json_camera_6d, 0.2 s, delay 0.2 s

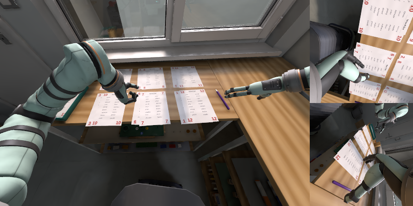R 343 -24 405, 8 26 96, -99 -9 11, 81, tips 13 -19 98, 18 98 100, 3 98 100. L -74 -44 408, 51 -24 82, 11 -93 -34, 11, tips 13 -23 104, 13 -56 105, 6 -37 62. Base. Head 6 36. Camera 451, -4 -60 -80
{"right": {"position": [0.343, -0.024, 0.405], "rotation": [-0.117, 0.962, -0.246, -0.990, -0.093, 0.110], "gripper": 0.081, "thumb": [0.013, -0.019, 0.098], "index": [0.018, 0.098, 0.100], "middle": [0.003, 0.098, 0.100]}, "left": {"position": [-0.074, -0.044, 0.408], "rotation": [-0.852, -0.263, 0.453, 0.107, -0.933, -0.343], "gripper": 0.011, "thumb": [0.013, -0.023, 0.104], "index": [0.013, -0.056, 0.105], "middle": [0.006, -0.037, 0.062]}, "base": [0.000, 0.000, 0.000], "head": [0.106, 0.628]}

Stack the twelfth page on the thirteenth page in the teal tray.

{"right": {"position": [0.342, -0.024, 0.404], "rotation": [-0.116, 0.962, -0.246, -0.989, -0.090, 0.113], "gripper": 0.081, "thumb": [0.013, -0.019, 0.099], "index": [0.017, 0.097, 0.100], "middle": [0.003, 0.098, 0.100]}, "left": {"position": [-0.076, -0.044, 0.408], "rotation": [-0.851, -0.261, 0.455, 0.103, -0.934, -0.343], "gripper": 0.011, "thumb": [0.013, -0.023, 0.104], "index": [0.013, -0.056, 0.105], "middle": [0.006, -0.037, 0.061]}, "base": [-0.029, -0.062, -0.128], "head": [0.107, 0.628]}
